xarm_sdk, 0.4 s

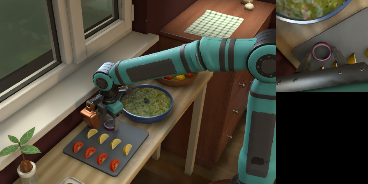R 596 193 25, 0 0 -100, -100 5 0, 58. Camera -127 819 885, 54 -59 -60, -73 -68 0
arm.set_servo_cartesian([596.2, 193.1, 24.7, 179.9, -0.1, -92.9])
arm.set_gripper_position(450)

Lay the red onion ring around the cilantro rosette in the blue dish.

arm.set_servo_cartesian([596.2, 193.0, 36.3, 179.9, -0.1, -92.9])
arm.set_gripper_position(427)
